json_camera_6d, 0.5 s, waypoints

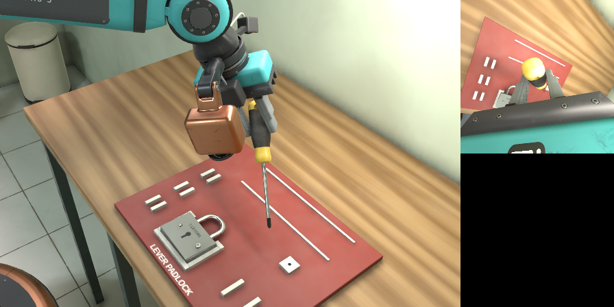R 45 -44 764, 39 68 62, 90 -13 -42, 33. Camera 641, 0 -76 -64
{"arm": {"position": [0.045, -0.044, 0.764], "rotation": [0.200, -0.724, 0.660, 0.898, -0.134, -0.419], "gripper": 0.033}}

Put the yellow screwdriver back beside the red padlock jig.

{"arm": {"position": [0.071, -0.009, 0.833], "rotation": [-0.277, -0.239, 0.931, 0.904, -0.393, 0.168], "gripper": 0.023}}
